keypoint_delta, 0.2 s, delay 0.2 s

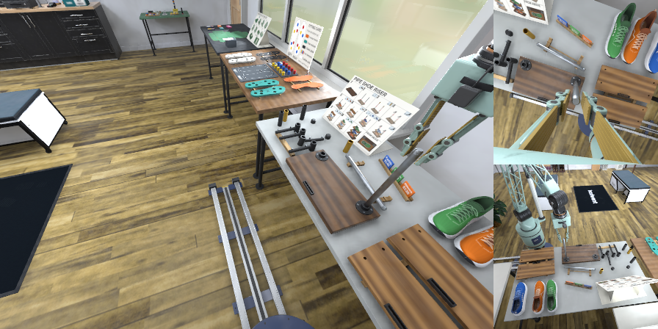R 498 374 384, 0 100 0, 47 0 -88, 31. Base. Head 37 48. Camera 731, 0 74 67, 100 0 0

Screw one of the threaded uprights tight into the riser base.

R500500500485500488515500512 B500500500 E500500
